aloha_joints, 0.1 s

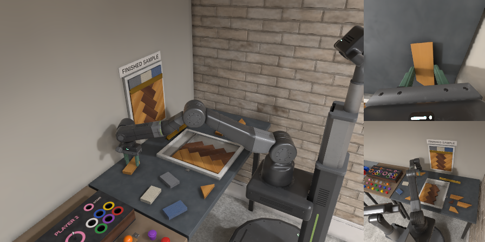R joints -27 73 27 0 80 -76, 751 282 27, 0 0 -100, 97 23 0, 49. Torso joints 407. Base. Camera -152 1126 946, 49 -72 -49, -84 -54 -5
[-0.476, 1.267, 0.477, -0.002, 1.398, -1.326, 0.44, 0.407, 0.000, 0.000, 0.000]

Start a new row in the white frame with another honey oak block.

[-0.472, 1.226, 0.489, -0.002, 1.428, -1.339, 0.40, 0.407, 0.000, 0.000, 0.000]
